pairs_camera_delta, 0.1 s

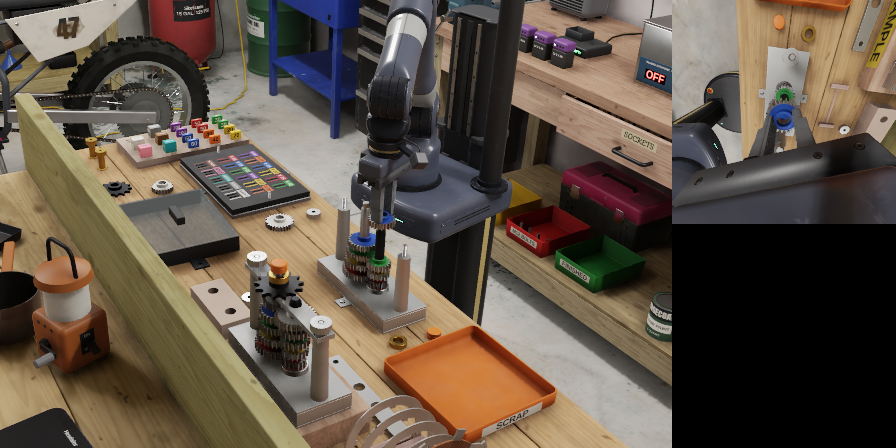R 85 -22 1601, -3 87 49, -57 39 -72, 26. Base. Camera 959, 3 -87 -49

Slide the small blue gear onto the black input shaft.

position x=+0 y=+2 z=+1 grip=-26 | base forward=+0 left=+0 turn_left=+0.0
